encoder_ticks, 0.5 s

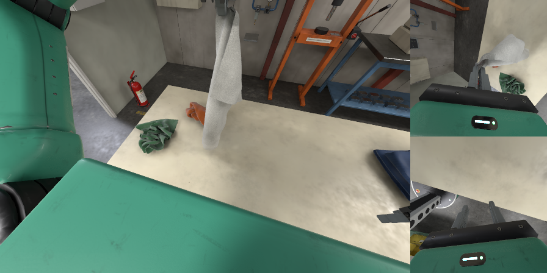R joints 70 105 -81 131 87 -78 -2, 328 -499 1021, 1 0 -100, 48 -88 0, 50. L joints 117 34 -74 110 83 -102 -16, 553 111 1406, 64 -1 -77, -77 0 -64, 5. Torso joints 710. Base. Head 17 54. Camera 123 20 1491, 55 17 -82, 30 -95 0
2850,3247,1123,3537,3039,1155,2023,50,3383,2433,1208,3297,2997,893,1864,5,710,0,0,2048,2245,2668

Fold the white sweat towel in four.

2850,3247,1123,3537,3039,1155,2022,50,3383,2433,1208,3298,2996,893,1865,5,710,0,0,2048,2244,2668
